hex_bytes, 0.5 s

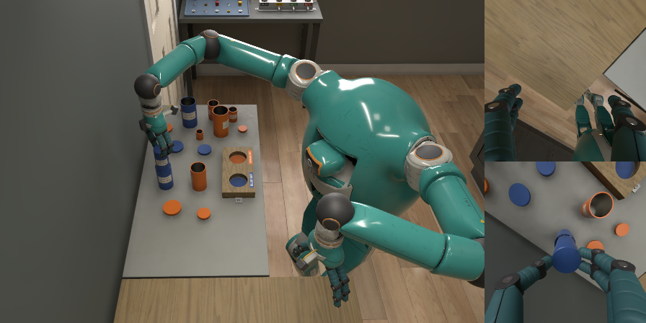R -250 944 993, 2 100 0, 67 -1 -74, 35, tips 0 -26 145, 12 27 146, -12 26 146. L 187 891 518, 0 100 0, -59 0 81, 126, tips 0 75 145, 12 -74 147, -12 -74 147. Base. Camera 1119, 1 71 70, 100 -1 0

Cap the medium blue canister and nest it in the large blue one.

80B7FFA2E800800800D6B800800800800800800800800800800800800800800800000800800800800800800800800800800800800
